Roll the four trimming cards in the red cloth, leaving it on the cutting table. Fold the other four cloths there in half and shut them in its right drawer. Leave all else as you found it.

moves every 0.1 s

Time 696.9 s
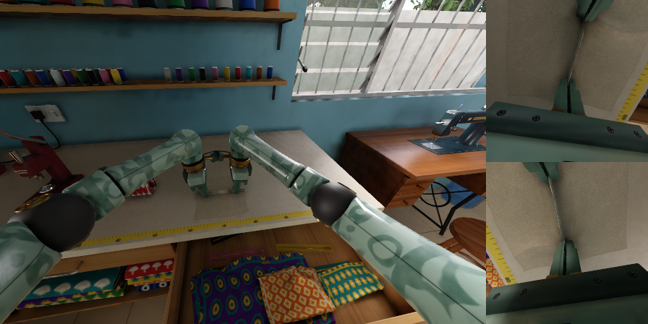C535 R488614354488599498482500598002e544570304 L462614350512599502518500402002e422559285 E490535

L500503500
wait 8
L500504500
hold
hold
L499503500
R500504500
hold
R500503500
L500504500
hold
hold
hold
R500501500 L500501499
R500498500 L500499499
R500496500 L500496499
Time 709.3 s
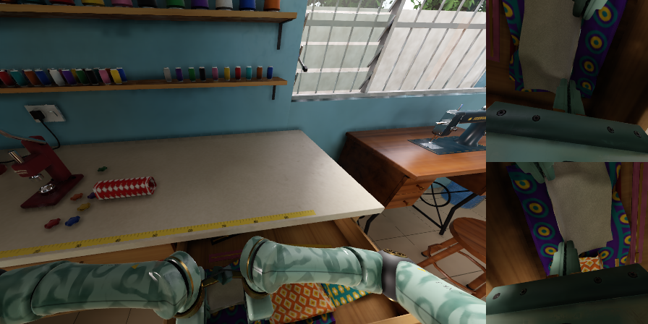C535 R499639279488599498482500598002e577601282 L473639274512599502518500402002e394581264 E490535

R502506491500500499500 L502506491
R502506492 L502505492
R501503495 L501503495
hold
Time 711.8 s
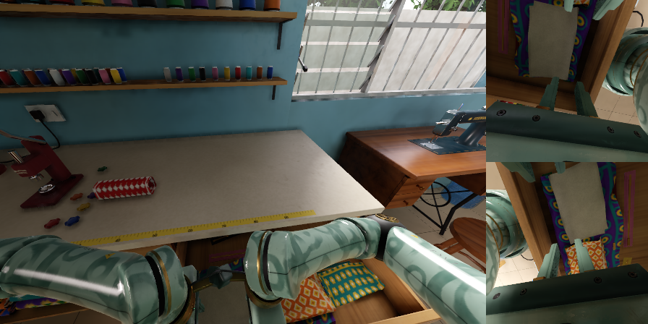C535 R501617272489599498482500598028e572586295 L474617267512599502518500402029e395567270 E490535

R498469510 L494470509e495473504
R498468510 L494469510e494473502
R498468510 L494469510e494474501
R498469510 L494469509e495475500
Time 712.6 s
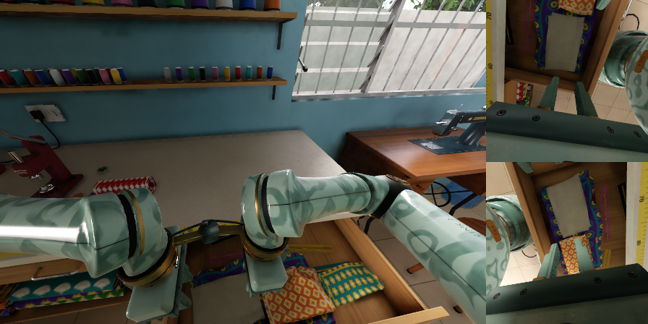C535 R499597279488599498482500598028e570566305 L469597273513599502518500402029e390549271 E490535

R501500500500500500500
L500499500
R502501500500500500496 L502500501500500500495
R513506505 L514507504
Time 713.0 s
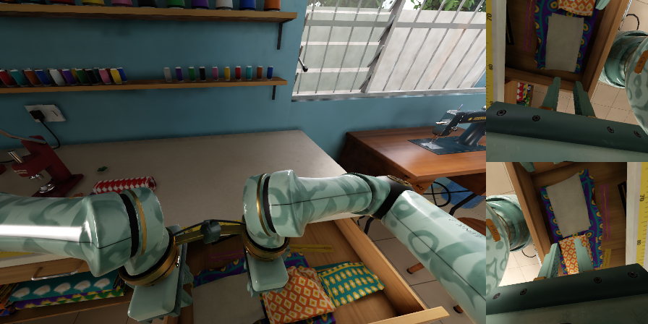C535 R501598280488599498482500598024e571566305 L471598274513599502518500402024e391549271 E490535

R526511510500500500493e531515487 L526514508500500501495
R533514512e538518482 L533516510
R532514512500500500496e538515480 L532515510500500500496
R531513512e537513478 L531515509
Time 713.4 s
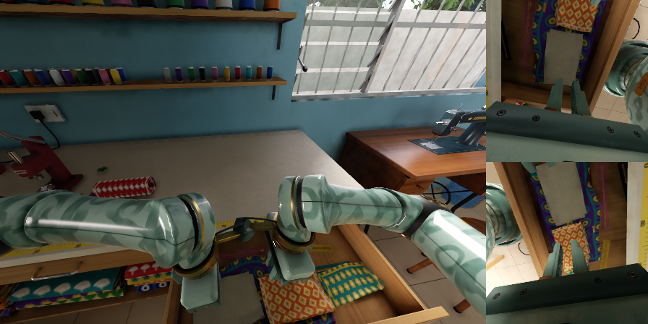C535 R514604285488599498482500598016e586573298 L484605278511599502518499402015e404554279 E490535

R531513512500500499496e535512476 L532516510501500500496
R531514513e533511475 L532516510
R531514513500500500497 L532516510
R530514512 L529517509
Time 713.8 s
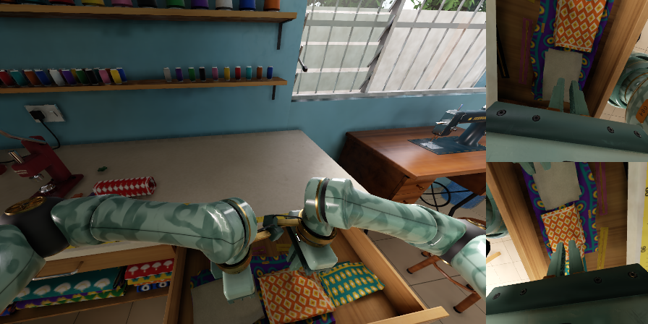C535 R527610291488599497482501598008e600578286 L498612283511599502518500402011e417560283 E490535

R528515511 L526517508500500499497
R522517510 L522518506
R518519509 L519519506e519519498
R515521508 L518520505
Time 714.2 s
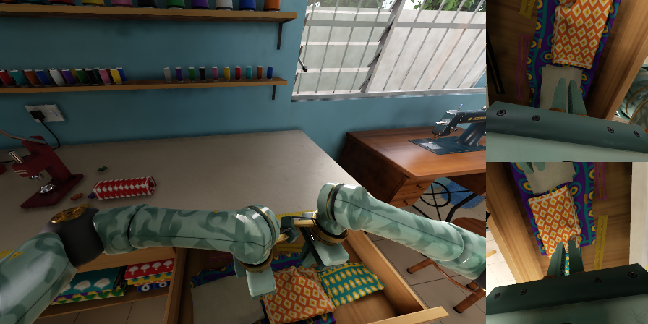C535 R536617295488599497482501598008e609581276 L506620286511599502518500402006e427567283 E490535

R514521507501500499492e506512482 L518519504501500500494
R513520507 L517519504
R513520508 L516520505
R513521508 L516520505
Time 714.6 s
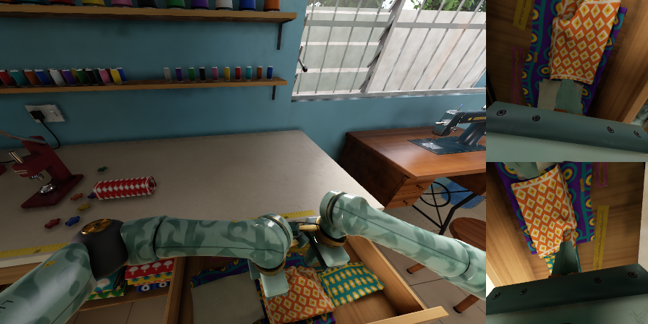C535 R542628299489599498482500598000e612585269 L514630288511599502518500402000e435573282 E490535

R513519507 L516518504
R508512504 L510511502
hold
hold
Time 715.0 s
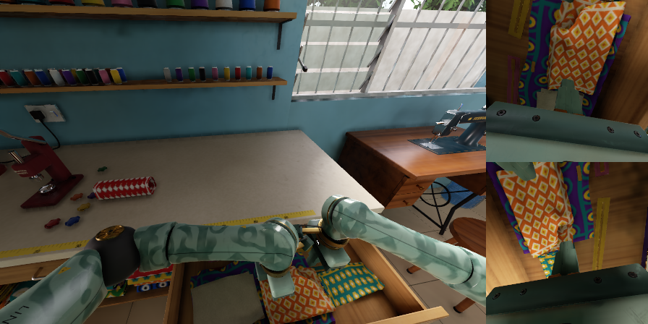C535 R545632300489599498482500598000e613587265 L518634289511599502518500402000e440576281 E490535

hold
hold
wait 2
R499499500
hold
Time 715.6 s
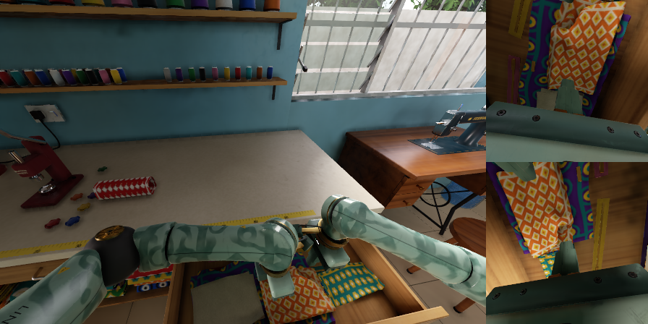C535 R545632301489599498482500598000e613587265 L518634289511599502518500402000e439576281 E490535

hold
hold
R496510498 L501507499500500499500
R492519496500500501500 L502515499
R492521495 L502518498
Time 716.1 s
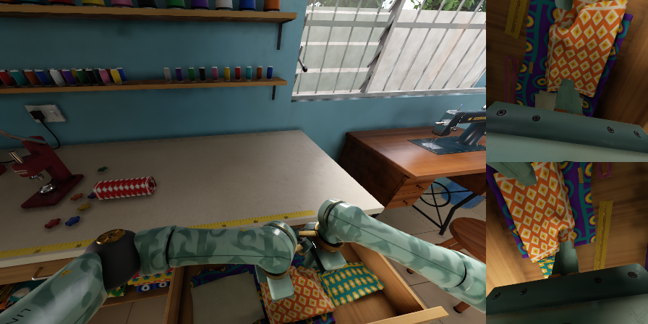C535 R544635300488599498482500598000e611590265 L518636289512599502518500402000e440579280 E490535

R494518496 L502517498
R496516496e494512493 L501514499
R497513497e495511493 L500512499
R499511498 L500510499
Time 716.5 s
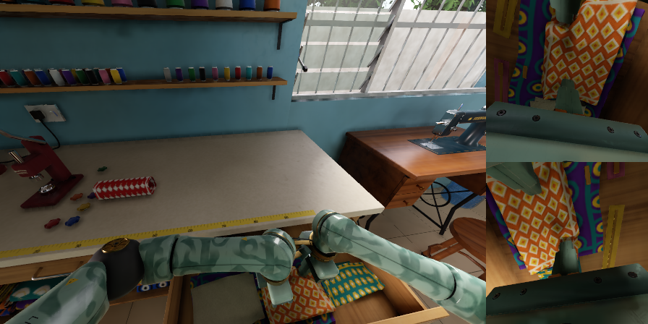C535 R541643298488599498482500598000e609594261 L519643288512599502518500402000e440583277 E490535

R499509498 L501508500
R499505499 L500504500
hold
hold
